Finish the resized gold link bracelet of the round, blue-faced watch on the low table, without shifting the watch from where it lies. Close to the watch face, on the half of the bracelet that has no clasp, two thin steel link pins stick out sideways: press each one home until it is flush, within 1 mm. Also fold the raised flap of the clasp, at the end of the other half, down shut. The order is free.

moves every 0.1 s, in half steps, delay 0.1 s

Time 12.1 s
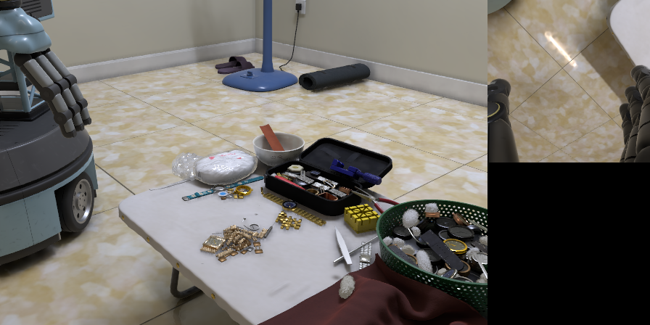C524 R408566444500600500599500488152t500408676i530590678m500590678r470590678e373397492

hold
Ri500503499r500503499
Ri500513494r500513494
Ri500520490r500520490
Ri500528483r500528483
Ri500521485r500521485
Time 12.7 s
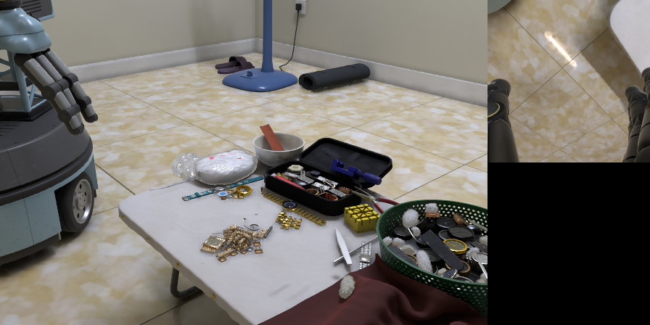C524 R408566444500600500599500488152t500407676i530611668m500590678r470611668e373397492

Ri500511491r500511491
Ri500505496r500505496
Ri500503497r500503497
hold
R500504500i500505496r500505496
R500518500i500507494r500507494e500518500
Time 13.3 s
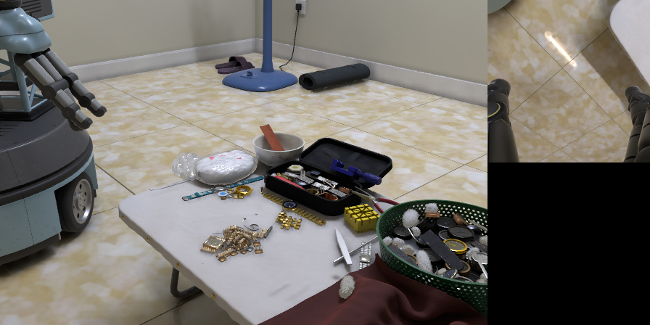C524 R408566444500600500599500488152t500407676i530618663m500590678r470618663e373397492

R500536500e500536500
R500550500e502550498
R500554500e503550495
R500552500i500502498r500502498e503548495
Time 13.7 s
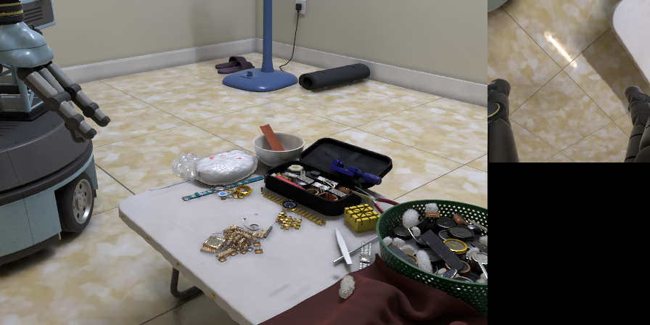C524 R408574444500600500599500488152t500407676i530623658m500590678r470623658e373406491

R498546500e500544500
R500534500e495538507
R500518500e494524509
Ri500503497r500503497
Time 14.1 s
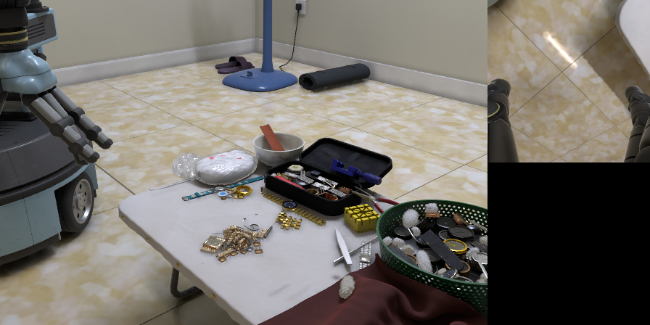C524 R408582444500600500599500488152t500407676i530623659m500590678r470623659e373412492

R500498500
hold
hold
R516500501500510500500t500501500i500502498m500499500r500502498
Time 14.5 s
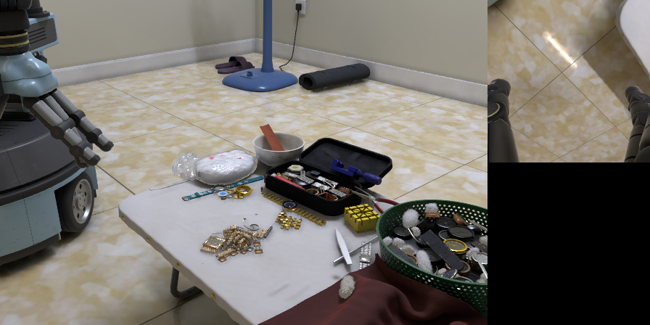C524 R408582444500600500599500488152t500407676i530622659m500590678r470622659e373413492

R535500502500522498500t500504500m500496500
R558500506500534498500t500508500m500493500
R574500505500544498500t500510500m500491500
R591504508500554498500t500510499m500490499
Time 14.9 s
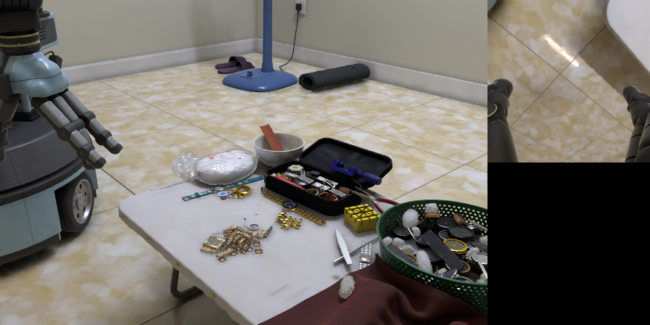C524 R415582444501600500597499474150t500412676i530621660m500585679r470621660e377415494

R601504506498560498500t500509499m500490499
R603504510497560496500t500507500m500490500
R605504509497560496500t500506500m500490500e570538550
R603506506497562496500t500506500m500489500e572544552
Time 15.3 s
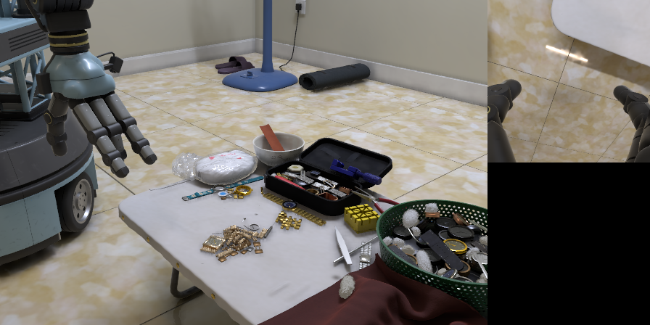C524 R434583446501600499578498438126t500423676i530621660m500572678r470621660e390421502

R605508507498562498500t500507500m500489500
R603508508495562497500t500508500m500489500
R605510509495560497500t500508500m500489500
R605510507495560497500t500508500m500495500
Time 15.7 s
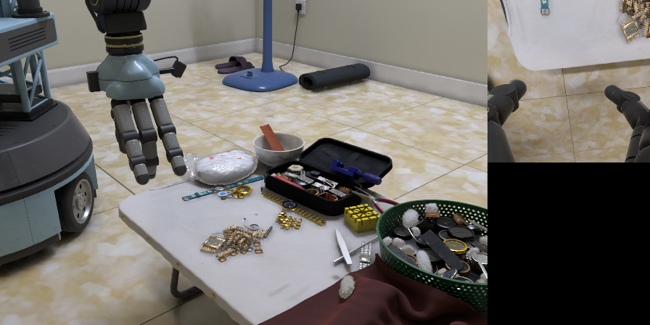C524 R456584447501600496544496410105t500431676i530621660m500559678r470621660e405431513

R605510505496562499500t500509500m500495500
R605512507496562499500t500509499e566578549
R605514507496562499500t500509499e563584543
R605514507496562499500t500501500m500495500e557590534
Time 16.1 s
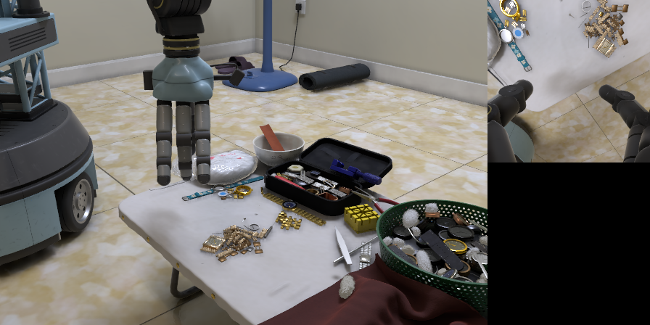C524 R480587449499600493495493400087t500441676i530621660m500552678r470621660e422450525

R605514507496562499500t500507500i500500499m500482498r500500499e551594523
R605516507498560498500t500499500i500503497m500501500r500503497e547600514
R605518505498560498500t500503500i500504496m500505500r500504496e543604500
R596518505496556499500t500502500i500503497m500509501r500503497
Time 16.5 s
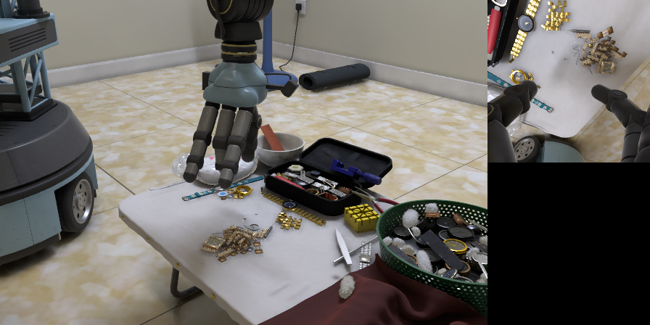C524 R501590451495600493453491412076t500445676i530619662m500544678r470619662e432471528

R586516505496550501500i500503497r500503497
R567512502498540498500i500503497r500503497
R549510501500530498500i500507494r500507494
R524504500
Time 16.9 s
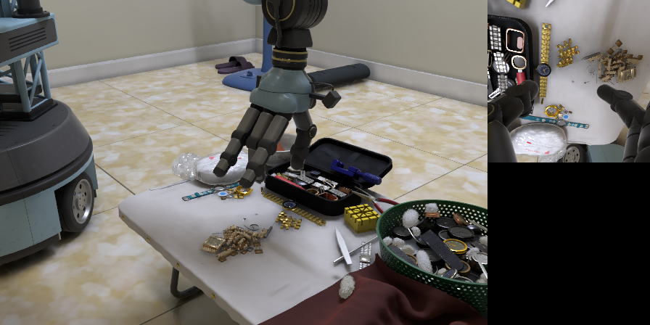C524 R517593452492599493427489433080t500447676i530618663m500550678r470617663e436488522

Ri500508493r500508493
R500498500500500498500i500503497r500503497
hold
hold
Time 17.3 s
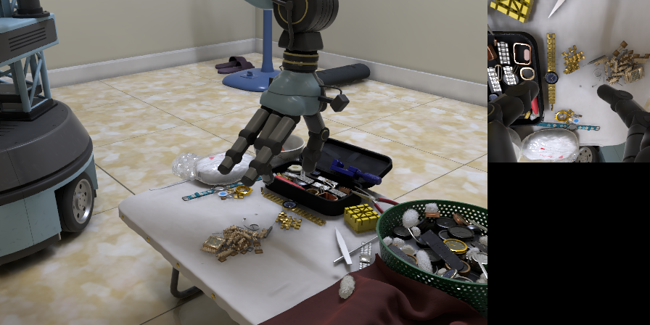C524 R520594452492599493424489436080t500447676i530625657m500550678r470624657e436489522

R494494499498500502500
R487492496495500507500
R478500482492500510500
R475516464488500512500
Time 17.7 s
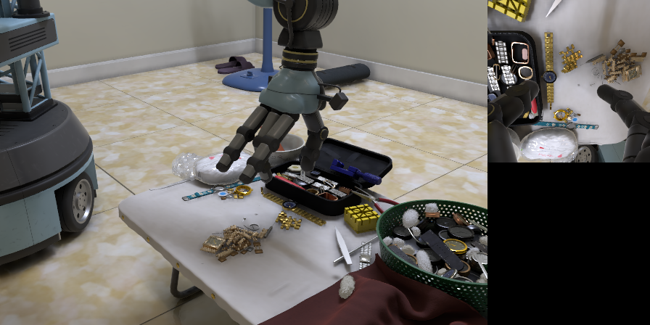C524 R518593452490599491424487436080t500447676i530625657m500550678r470625657e436488523

R476528458488500514500
R481536465490500512500
R486540476492500510500
R491540485493500507500
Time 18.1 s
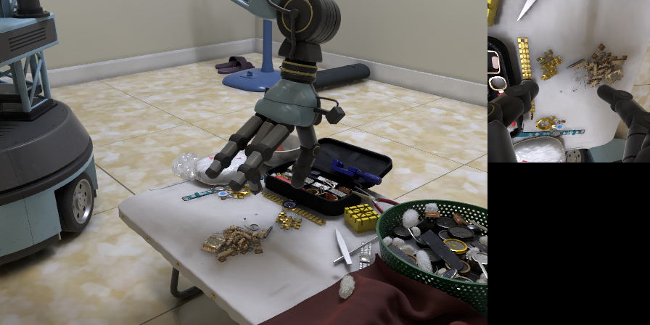C524 R513599444481597484426475438080t500447676i530625657m500550678r470625657e437498520

R499538494495500505500
R500536498
R500528500
R498522500
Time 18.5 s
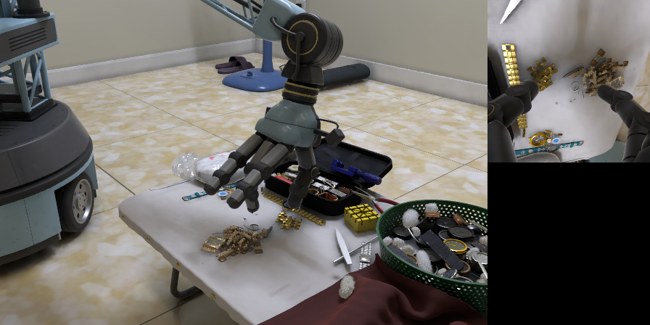C524 R513606442478596481427471438080t500447676i530625657m500550678r470625657e437503518

R500514500
R500508500
R497504496
R495502495
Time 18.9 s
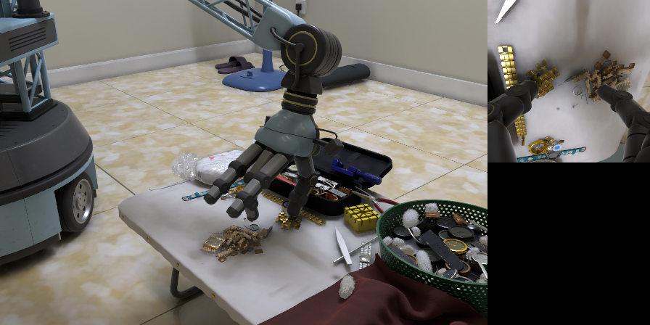C524 R512609442478596481427471438080t500447676i530625657m500550678r470625657e438505518

R491500494
R488502492
R488502492
R490500492t500501500
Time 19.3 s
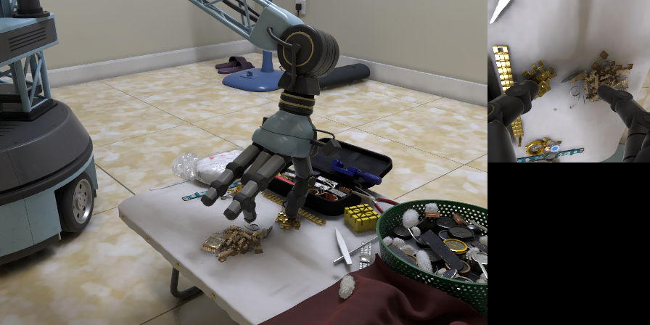C524 R511609441478596481427471438080t500447676i530625657m500550678r470625657e437504518

R493496495
R498488498t500501500m500498500
R503478504m500495497e503498508
R503472506m500491492
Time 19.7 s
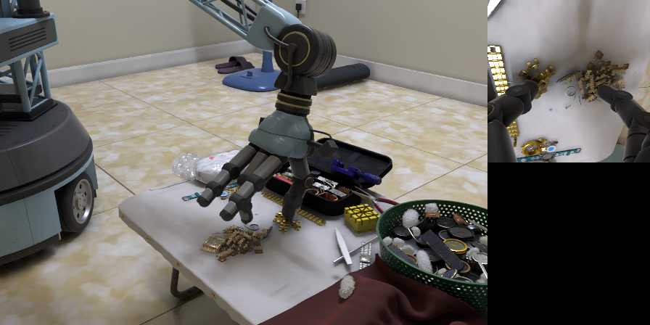C524 R510609440478596481427471438080t500447676i530625657m500550678r470625657e437503518

R503482508m500490488
R501490504502500500500t500499500m500490485
R501498506504500497500m500491489
R503496506m500491494
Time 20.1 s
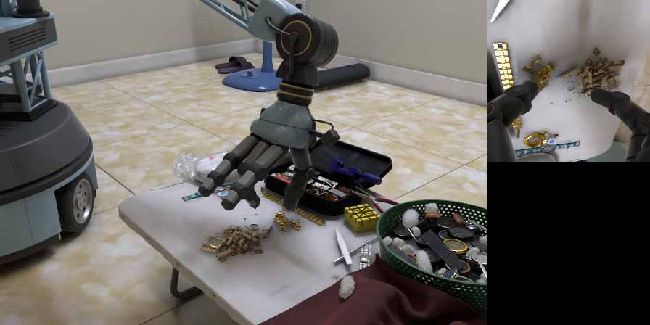C524 R511605441478596481427471438067t500447676i530625657m500537666r470625657e438501520

R504496509503500495500m500490499
R504498509m500489500
R504496509503500495500t500503500m500499499
R504500511505500495500t500511499i500495504m500495496r500495504
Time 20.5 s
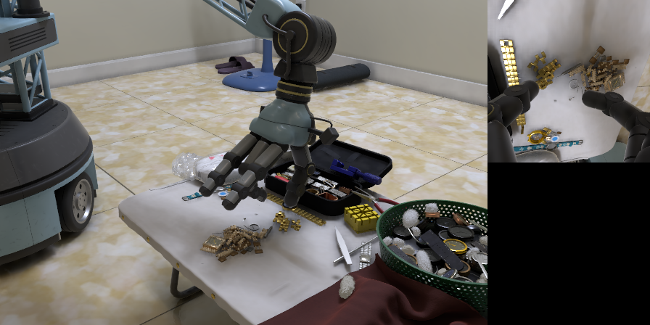C524 R511604443481597483426474438055t500447676i530625657m500525660r470625657e437499521

R504496511505500495500t500491500i500501500m500497500r500501500
R504496511505500495500t500492501i500501499r500501499
R504496511503500495500t500490501m500498502
R504496511503500493500t500493500m500498501
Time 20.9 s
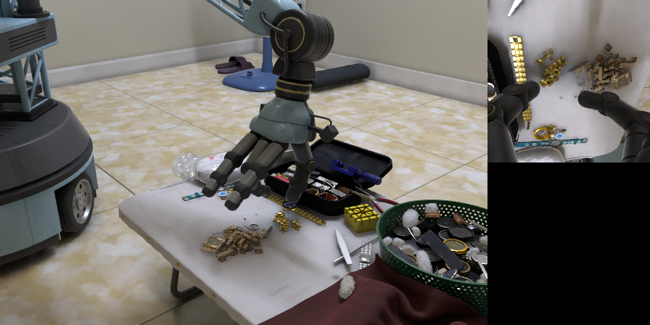C524 R512604445484598486425479437052t500446676i530624658m500521659r470624658e437497521

R504498513505500495500t500493500
R504496509505500495500t500493500
R503496508t500493501i500498502m500492496r500498502
R503496508501500496500t500506502i500494505m500484492r500494505
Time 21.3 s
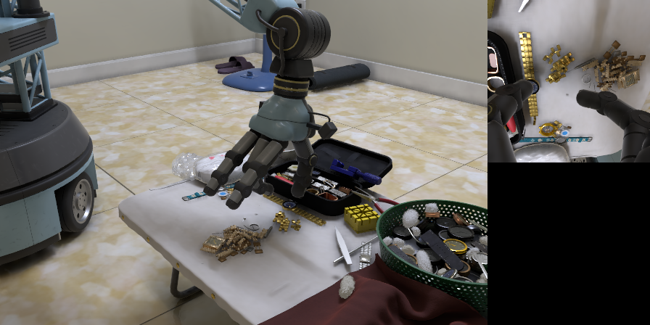C524 R513604448487599489425483436058t500438676i530624657m500520660r470624657e437494522

R501498506502500498500t500518501i500493506m500478487r500493506
R500498502502500498500t500520500i500492506m500485491r500492506
Rt500516499i500492506m500493497r500492506
R500500502502500500500t500481498i500507494m500520511r500507494
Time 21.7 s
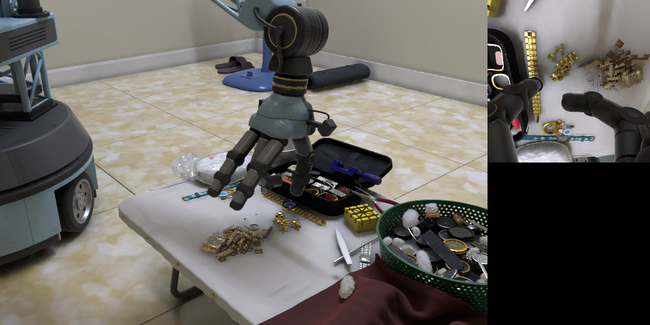C524 R514603449489599490424485436027t500449678i530618663m500500649r470618663e437492523

Rt500479499
Rt500479499
Rt500488499
Rt500492500
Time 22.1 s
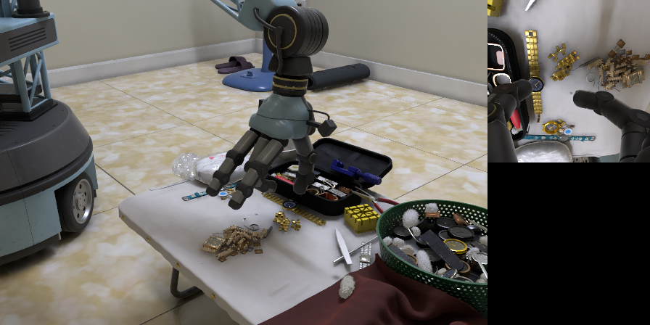C524 R514603449489599491424486436058t500436676i530623658m500517659r470623658e437492522

Rt500495500
Rt500498499
Rt500502499
Rt500505499
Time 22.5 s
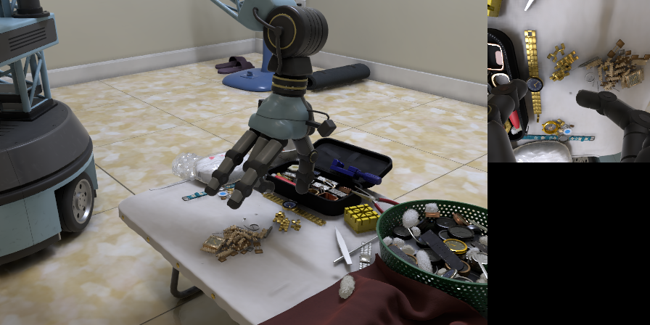C524 R514603449489599491424486436065t500431677i530624657m500519660r470624657e437492522

Rt500508499
Rt500509499
Rt500508500
Rt500506500
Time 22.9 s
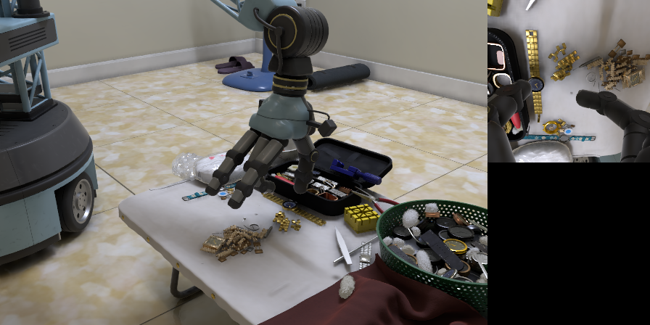C524 R514603449489599491424486436058t500438676i530624657m500519660r470624657e437492522

hold
Rt500501500
Rt500498500
Rt500496500
Rt500495500
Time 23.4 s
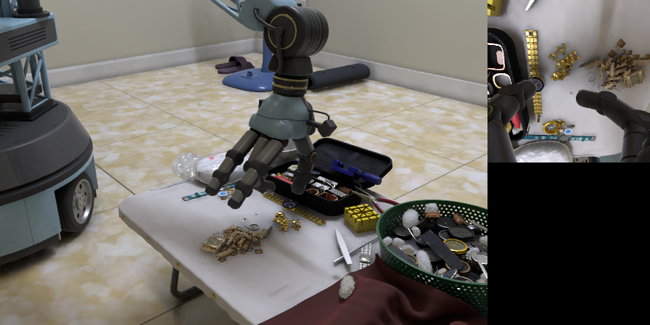C524 R514603449489599491424486436054t500442675i530624657m500519660r470624657e437492522

Rt500492501m500499500
Rt500496502i500497503m500491496r500497503
Rt500508502i500494505m500482491r500494505
Rt500518501i500493506m500480488r500493506
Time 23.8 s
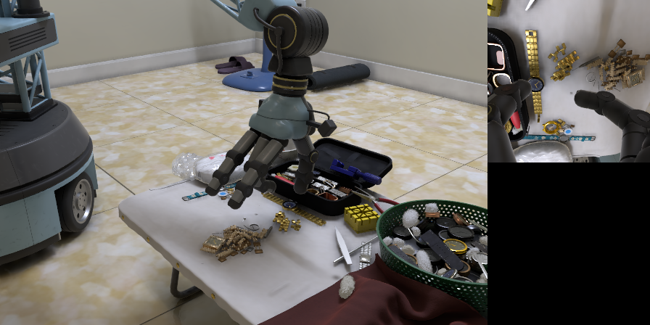C524 R514603449489599491424486436055t500436677i530623658m500514658r470623658e437492522

Rt500518500i500492506m500486492r500492506
Rt500514499i500492506m500495498r500492506
Rt500477498i500507494m500520511r500507494
Rt500477499i500510492r500510492
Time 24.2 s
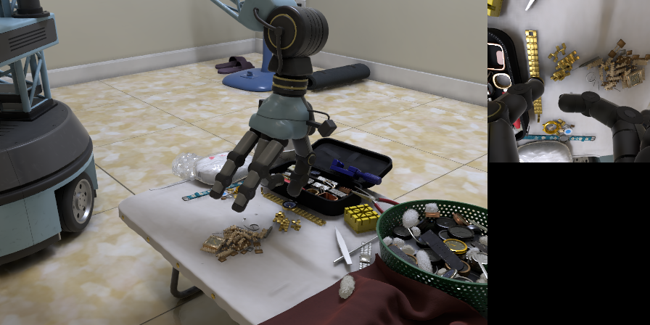C524 R514603449489599491424486436021t500454677i530614665m500499650r470614665e437492522

Rt500483499
Rt500495499
Rt500497500
Rt500497500
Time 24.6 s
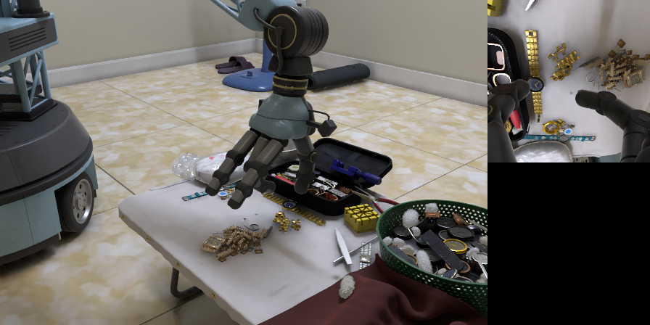C524 R514603449489599491424486436061t500434676i530624657m500519660r470624657e437492522

Rt500499499
Rt500504499
Rt500506499
Rt500507500
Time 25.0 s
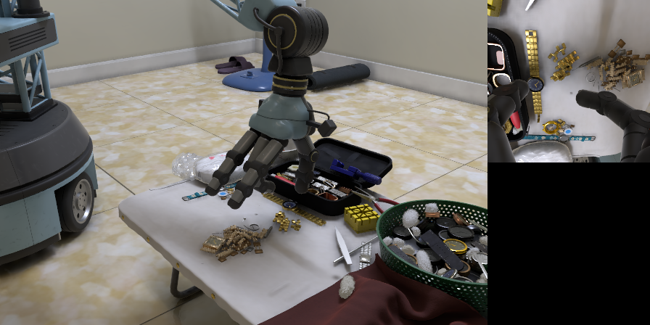C524 R514603449489599491424486436062t500434676i530624657m500519660r470624657e437492522

Rt500507500
Rt500506500
hold
Rt500501500
Rt500499500
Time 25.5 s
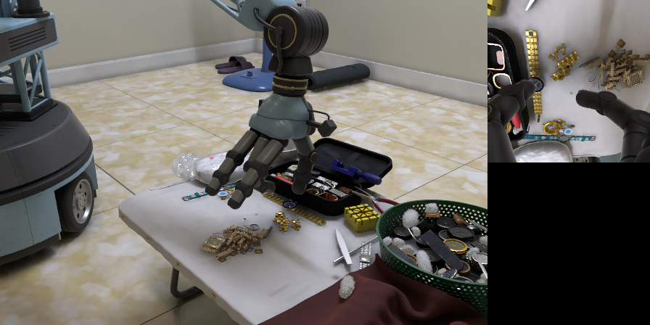C524 R514603449489599491424486436054t500442676i530624657m500519660r470624657e437492522

Rt500498500
Rt500497500
Rt500490501m500498499
Rt500499502i500495504m500489495r500495504
Rt500511502i500493506m500481490r500493506
Rt500519501i500492506m500481489r500492506
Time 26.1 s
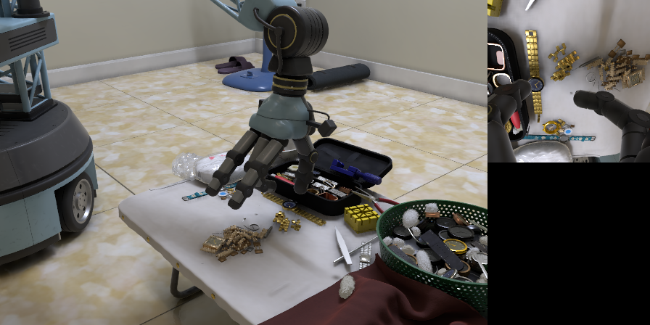C524 R514603449489599491424486436047t500439677i530621660m500509655r470621660e437492522

Rt500517499i500492506m500488493r500492506
Rt500512499i500492506m500496499r500492506
Rt500507499i500492505m500500502r500492505
Ri500492505m500501502r500492505
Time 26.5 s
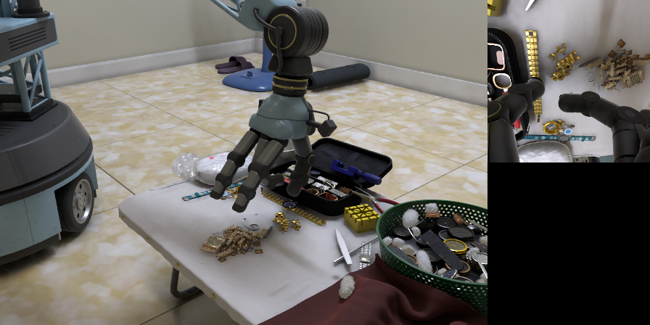C524 R514603449489599491424486436019t500456677i530612667m500498649r470612667e437492522

Ri500492505r500492505
Ri500492505r500492505
Ri500492505r500492505
Ri500492504r500492504
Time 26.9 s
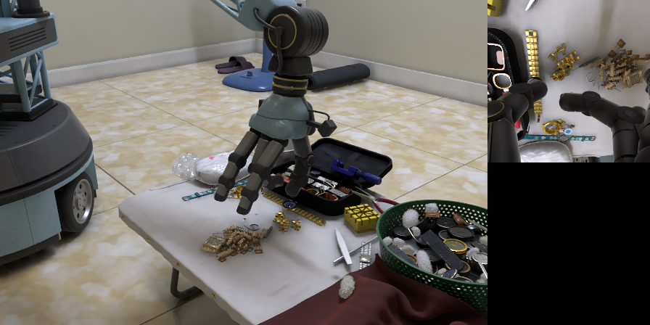C524 R514603449489599491424486436017t500458676i530602673m500499651r470602673e437492522

hold
hold
Rt500499500i500498501r500498501
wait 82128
Rt500464500i500530480m500524509r500530480
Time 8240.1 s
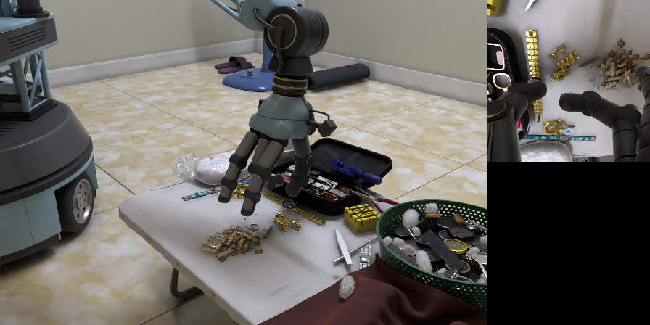C524 R514603449489599491424486436018t500458676i530595676m500499651r470595676e437492522

hold
Rt500474498i500523484m500519507
Rt500492498
Rt500496499
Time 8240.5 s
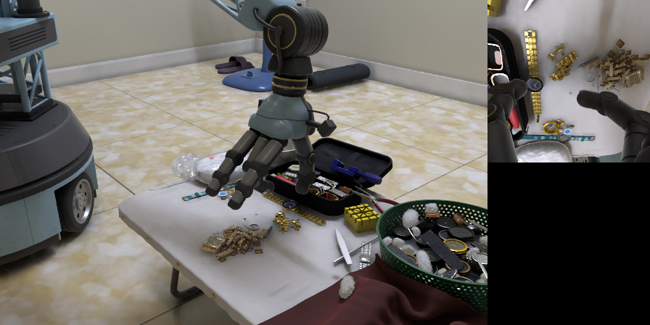C524 R514603449489599491424486436068t500429677i530624658m500521660r470623658e437492522

Rt500498498
Rt500501498
Rt500504499
Rt500507499
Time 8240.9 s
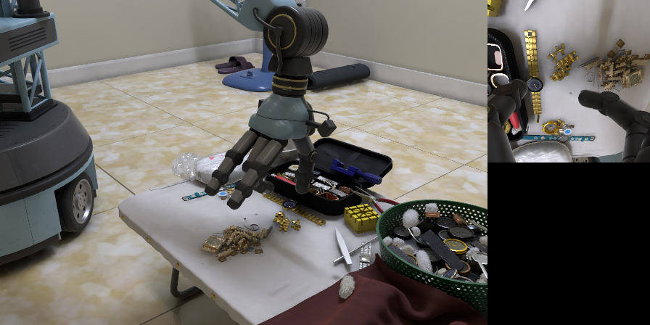C524 R514603449489599491424486436068t500431676i530625657m500522660r470624657e437492522

Rt500510499
Rt500511500
Rt500509500
hold
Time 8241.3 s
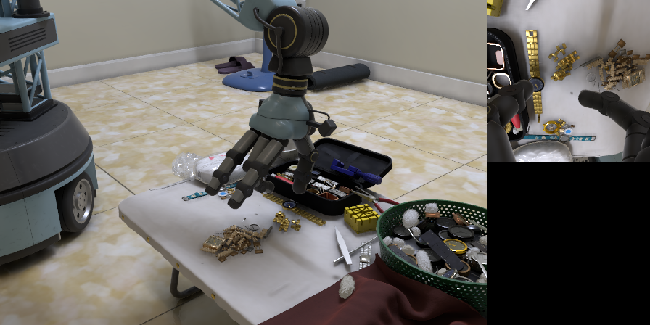C524 R514603449489599491424486436056t500443676i530625657m500522660r470624657e437492522

hold
Rt500499500
Rt500497500
Rt500496500
Rt500495500
Rt500488501i500499501m500496498r500499501
